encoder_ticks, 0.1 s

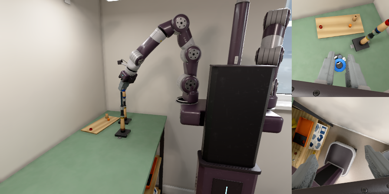R joints 27 -19 20 137 38 45 96, 285 -193 288, 24 36 -90, 51 -84 -20, 94. L joints 105 -2 15 121 54 30 91, 47 576 319, 28 51 -81, 88 -48 0, 24. Torso joints 798. Base. Camera -831 231 504, 94 21 -25, 22 -98 0
2352,1833,2278,3610,2480,2556,3140,94,3247,2025,2222,3426,2668,2389,3086,24,798,0,0,2048

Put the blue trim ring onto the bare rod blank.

2352,1833,2278,3610,2480,2556,3141,94,3222,2051,2227,3401,2684,2370,3089,15,798,0,0,2048
